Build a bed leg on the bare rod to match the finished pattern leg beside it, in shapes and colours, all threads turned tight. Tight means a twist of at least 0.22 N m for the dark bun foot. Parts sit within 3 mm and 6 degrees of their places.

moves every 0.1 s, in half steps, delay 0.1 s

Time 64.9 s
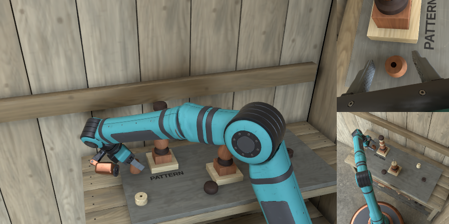C529 R466697506551579534554500416068

R501512497500500500500
hold
hold
R501496497500500500460
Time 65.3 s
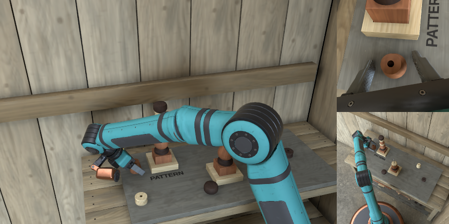C529 R466701506552579534554500416068

R501496497500500500460
R501496497500500500461
hold
hold
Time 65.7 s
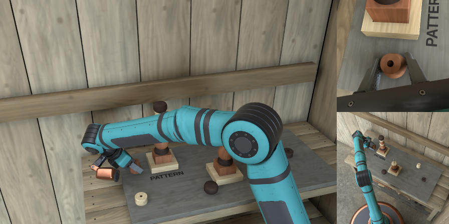C529 R466701506552579534554500416043

hold
R503484497
R507462496
R519432489
R536406481
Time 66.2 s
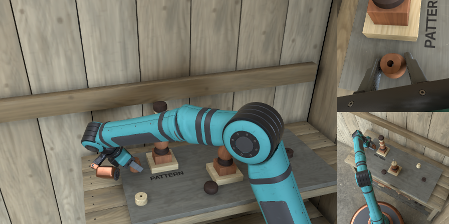C529 R466698506552579534555500416043

R556392472
R569392466
R580398462
R584404461
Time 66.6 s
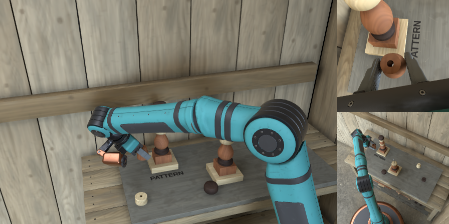C529 R476681501551579534555500416043

R588408460
R591408463
R594412466
R598414471
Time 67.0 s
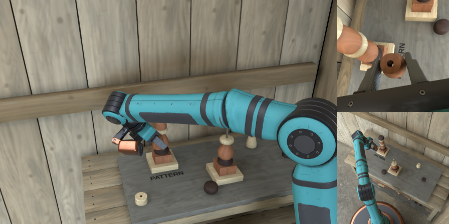C529 R491665495551579534555500416043

R602418476
R606420483
R611424490
R615430497
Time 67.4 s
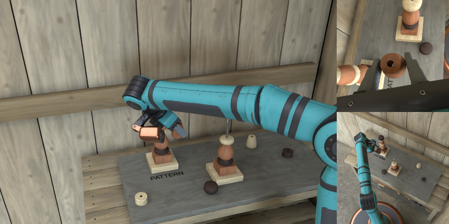C529 R508652491551579534555500416043

R616436505
R618442513
R619450521
R620456525
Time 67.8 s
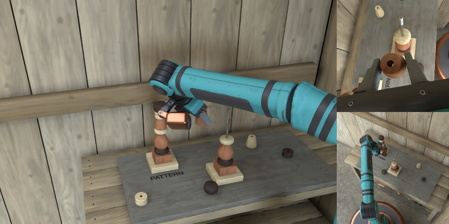C529 R528641493551579533555500416043

R610466524
R592478522
R562490515
R532496508
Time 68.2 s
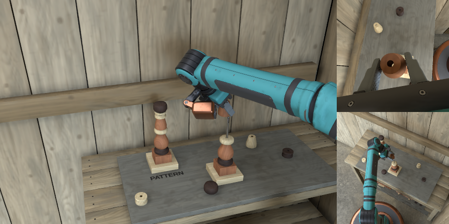C529 R546636497551579533555500416043

hold
R502498499
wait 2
R501508497
R499518496
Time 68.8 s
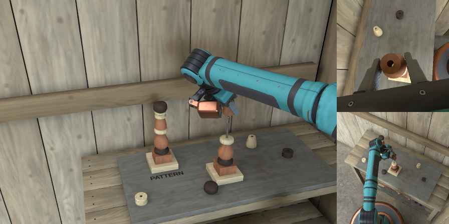C529 R549636498552579534554500416043

R499528496
R499536498
R501556497
R501574497
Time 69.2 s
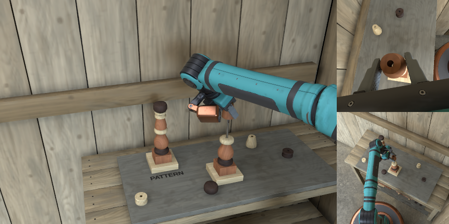C529 R548640498552579534554500416043

R501586497
R501584497
R501566497
R501544497
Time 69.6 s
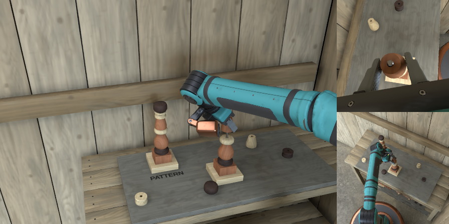C529 R549654498552578534554500416043

R501520497
R501506497501500502526
hold
hold
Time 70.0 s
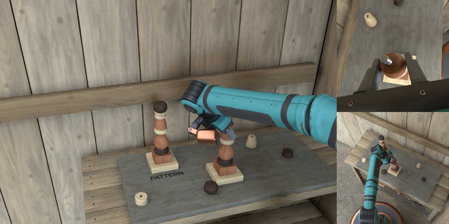C529 R548660498552579534554500416048

hold
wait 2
R481502487
R460510476
R430524462
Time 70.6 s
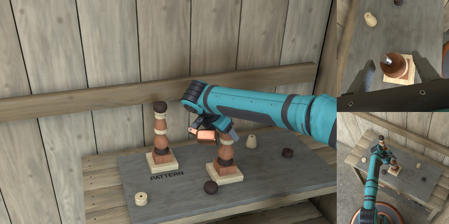C529 R548660498551579534554500416069

R411536454
R399546450
R396550449
R397552451
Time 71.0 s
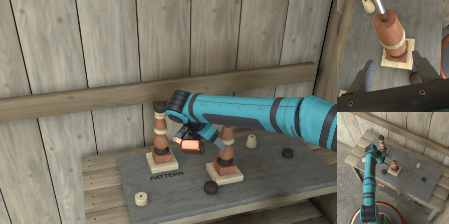C529 R534666491552579534554500416069

R395552452
R394550450
R394550450498500501497
R394548450
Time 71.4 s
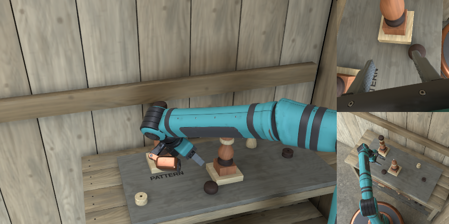C529 R516675483552579534554501416069

R394548450
R394544450
R393542448
R391540449
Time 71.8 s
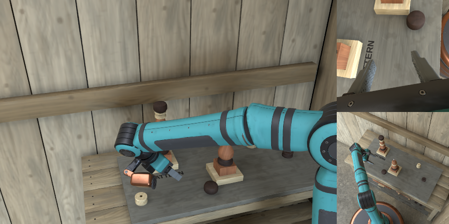C529 R497684474552579534554500416066

R394538450
R414538460
R439534470
R467524484
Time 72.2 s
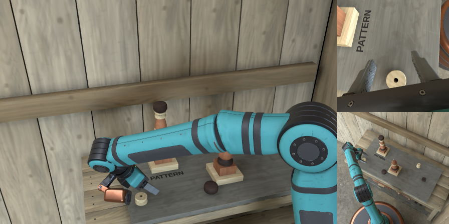C529 R479691466552579534554500416066

R487510492
hold
R501498497
hold
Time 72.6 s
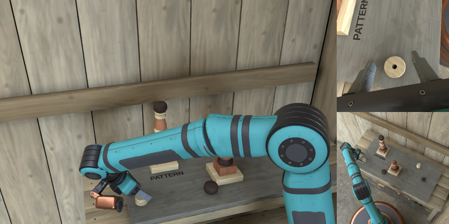C529 R475694464552579533554500416066

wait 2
R500518500
R500536500
R499542498
R501528497
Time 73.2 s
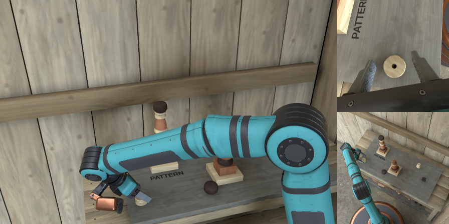C529 R474697464552579533554500416066

R501512497
hold
hold
R501498497500500500460
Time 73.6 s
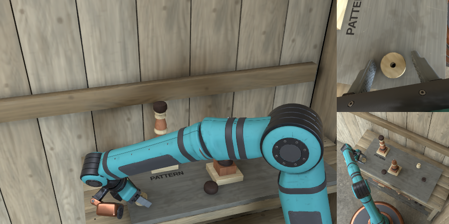C529 R474701464552579533554500416066

R501498497500500500460
R501498497500500500466
hold
R504494499
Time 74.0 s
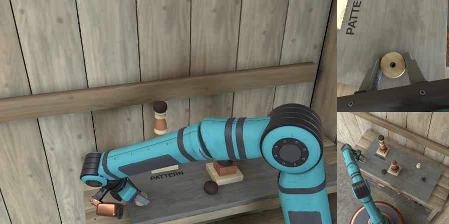C529 R474701464552579533554500416040

R509474501
R519448506
R542420517
R564404527
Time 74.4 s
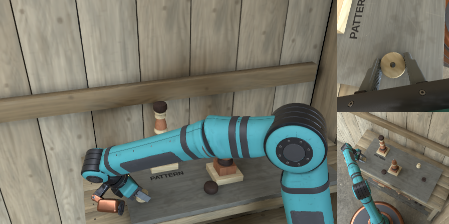C529 R476696465552579533554500416040

R582402535
R592404540502500499500
R596410541
R597410543
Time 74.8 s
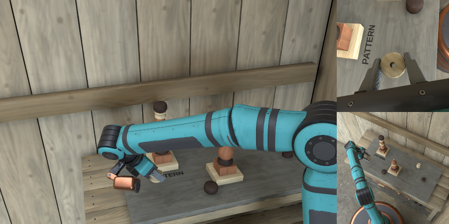C529 R490680471551579533555500416040

R599412543
R599412543
R599414543
R599412543
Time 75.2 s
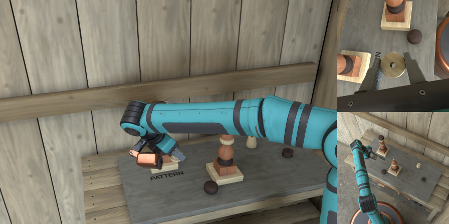C529 R506665479551579533555500416040

R599414543
R601414542
R603416541
R603418543
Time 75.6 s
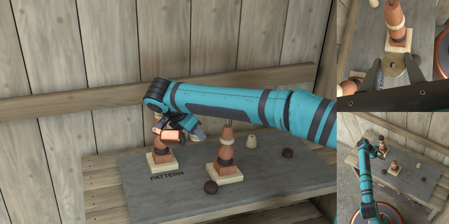C529 R523651487551579533555500416040

R603422543
R601428542
R591450537
R574472532
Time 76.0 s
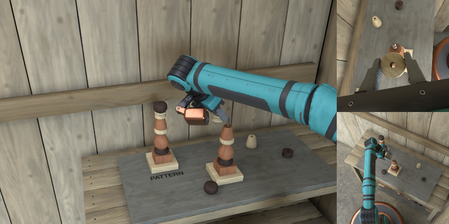C529 R541638494551579533554500416040

R545490521
hold
hold
hold
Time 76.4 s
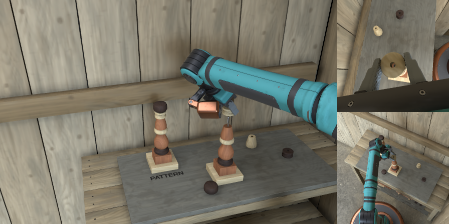C529 R548636498552579534555500416040

hold
hold
R501508497
R501518497
R501526497
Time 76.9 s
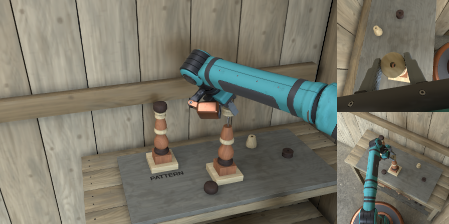C529 R548637498552579534554500416040

R502530499
R501538497
R501546497
R501544497
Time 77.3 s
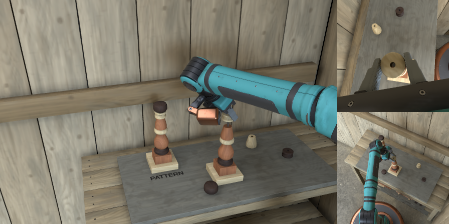C529 R548643498552579534554500416040

R501532497
R501518497
R501506497500500500525
hold
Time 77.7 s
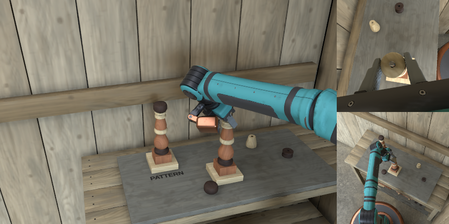C529 R548649498552579534554500416041

hold
hold
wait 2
R490516489496502508500
R476540479491502516500
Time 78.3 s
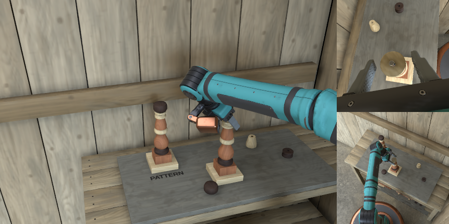C529 R548649498552579534554500416065

R461572467485504524500
R451592459481506531500
R448604451477506536500
R450604445477506539508
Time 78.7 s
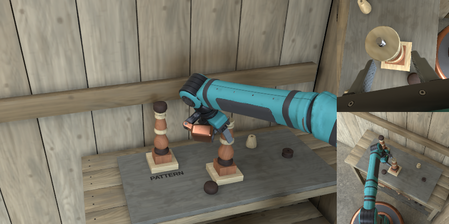C529 R541662493541588525552500415065

R457600440478504539500
R462596435478504540500
R469590432477502540500
R477584434477502540500
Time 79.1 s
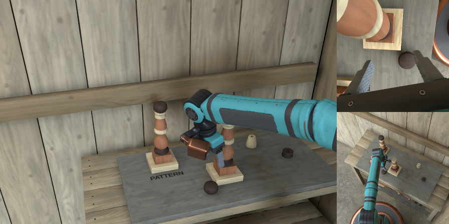C529 R534679483521597512550500413073

R490572446482504534500
R503560464487506528500
R508538484492504516500
hold
